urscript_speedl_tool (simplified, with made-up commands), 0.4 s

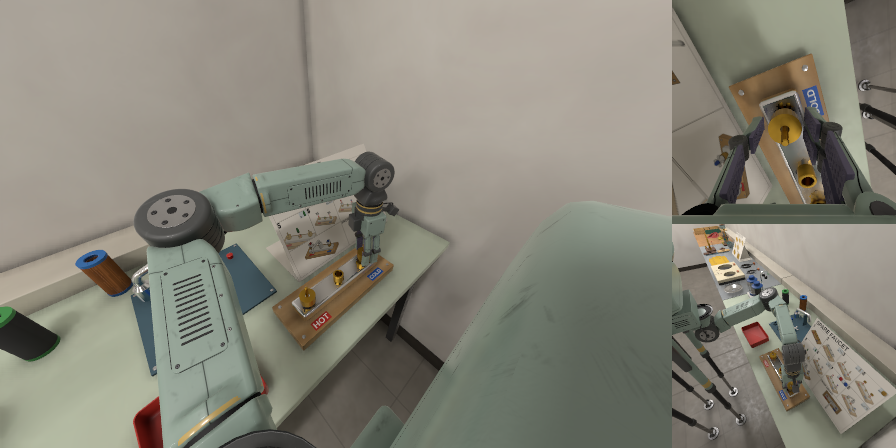R 80 463 446, 0 100 0, 39 0 -92, 50. Base. Camera 535, 0 63 78, 100 0 0

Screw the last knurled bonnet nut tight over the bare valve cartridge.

speedl(in_tool([0.000, 0.000, 0.001, 0.00, 0.00, -2.01]), a=5)
rq_move(148)
set_base([0.000, 0.000, 0.000])
